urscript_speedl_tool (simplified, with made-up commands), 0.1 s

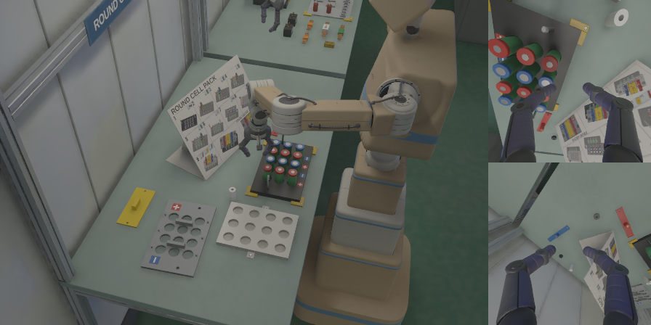R 97 1037 1817, -23 97 7, 46 17 -87, 44, tips 0 -30 146, 0 30 147. L 48 1243 1292, -1 99 14, -100 0 -10, 43, tips 0 30 146, 0 -30 147. Base. Camera 1369, 0 71 71, 100 0 0

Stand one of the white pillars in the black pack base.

right: speedl(in_tool([0.000, 0.000, 0.000, 0.00, 0.00, 0.00]), a=5)
right: rq_move(167)
right: set_thumb([0.000, 0.000, 0.000])
right: set_index([0.000, 0.000, 0.000])
left: speedl(in_tool([0.114, 0.161, -0.019, -0.21, -0.17, -1.22]), a=5)
left: rq_move(169)
left: set_thumb([0.000, 0.000, 0.000])
left: set_index([0.000, 0.000, 0.000])
set_base([0.000, 0.000, 0.00])
